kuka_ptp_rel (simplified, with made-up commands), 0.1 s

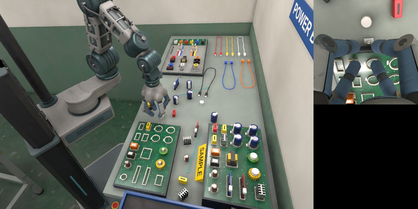R joints -3 79 7 134 1 38 28, 292 -259 885, -1 -1 -100, -24 -97 1, 33, tips 0 -26 158, 26 0 158, 0 26 158, -26 0 157. Torso joints 582. Base. Camera -80 -801 1531, 42 60 -68, 75 -65 -12

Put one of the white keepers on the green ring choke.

PTP_REL {A1 -1.09, A2 -1.01, A3 0.46, A4 -0.08, A5 0.03, A6 -0.39, A7 2.08}
GRIP(32.4)
